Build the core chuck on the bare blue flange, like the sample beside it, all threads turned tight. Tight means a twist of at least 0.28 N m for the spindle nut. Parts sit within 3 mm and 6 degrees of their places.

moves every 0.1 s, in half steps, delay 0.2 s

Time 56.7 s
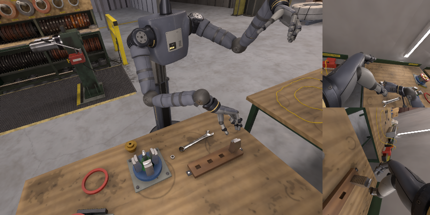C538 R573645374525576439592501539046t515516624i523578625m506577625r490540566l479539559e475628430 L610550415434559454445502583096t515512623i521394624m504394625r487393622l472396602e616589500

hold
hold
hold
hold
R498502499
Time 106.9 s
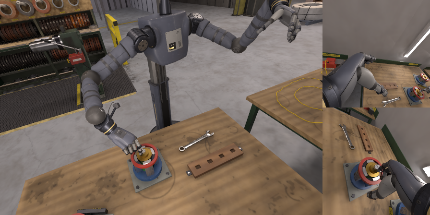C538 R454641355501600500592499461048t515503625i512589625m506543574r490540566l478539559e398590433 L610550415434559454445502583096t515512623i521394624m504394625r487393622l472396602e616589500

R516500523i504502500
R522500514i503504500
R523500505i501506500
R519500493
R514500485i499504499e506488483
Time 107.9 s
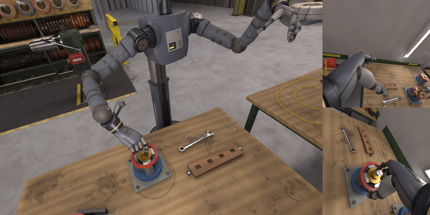C538 R460641354500600500593500462050t515503625i516593625m506543574r490540566l478539559e400588430 L610550415434559454444502583096t515512623i521394624m504394625r487393622l472396602e616589500

hold
hold
hold
R492500512
R485498516499500502500
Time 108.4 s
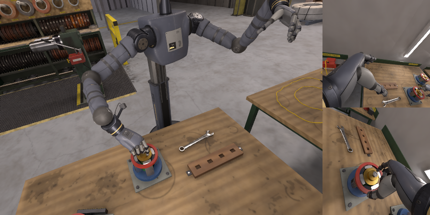C538 R462641352501600500592500462049t515503625i515592625m506543574r490540566l478539559e402588428 L610550415434559454445502583096t515512623i521394624m504394625r487393622l472396602e616589500

R481498507
R481498492i501499500
R479500491i501496501
R478502497i501494501
R480502506i500492501
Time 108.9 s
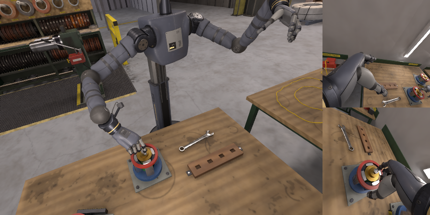C538 R457641352500600499592500462052t515503625i515596625m506543574r490540566l478539559e400588430 L610550415434559454445502583096t515512623i521394624m504394625r487393622l472396602e616589500

R483502515i500491501
R489502524i501491501
R498500529i503493501
R510500528
R516500523i502501500e493498507
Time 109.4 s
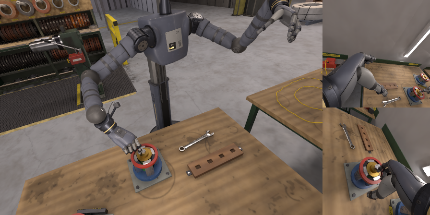C538 R453641356500600499592500461047t515503625i514586626m506543574r490540566l478539559e398589434 L609550415434560454445502583096t515512623i521394624m504394625r487393622l472396602e616589500

R518500512i500504500
R519500503
R519500493i499504500
R515500488i499503499
R508498481
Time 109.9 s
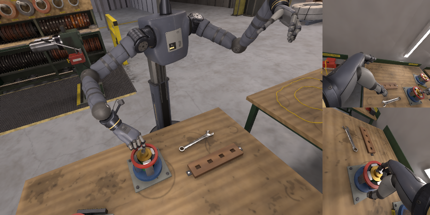C538 R458641359500600500592500462048t515503625i516589626m506543574r490540566l478539559e397589434 L610550415434559454445502583096t515512623i521394624m504394625r487393622l472396602e616589500

R502498475i498504499
R492500471
R483500475i497500500
R478500486
R476500496i499495501
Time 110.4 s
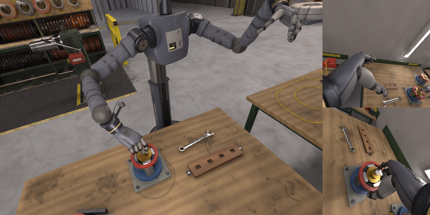C538 R459641353500600500593500462051t515503625i515596625m506543574r490540566l478539559e400587430 L610550415434559454444502583096t515512623i521394624m504394625r487393622l472396602e616589500

R478500507i499494501
R483500515i500492501
R491502521i502492501
R498502525i503493501
R508500529e490500515
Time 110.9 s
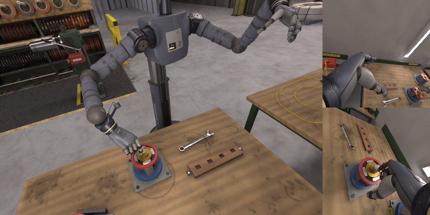C538 R454641354500600499592500461049t515503625i512590625m506543574r490540566l478539559e398588433 L610550415434559454445502583096t515512623i521394624m504394625r487393622l472396602e616589500

R517498525i503501500e493498510
R521498516e498498503
R521500504i502504500e502496494
R519502493i501505500
R514500485i500504500
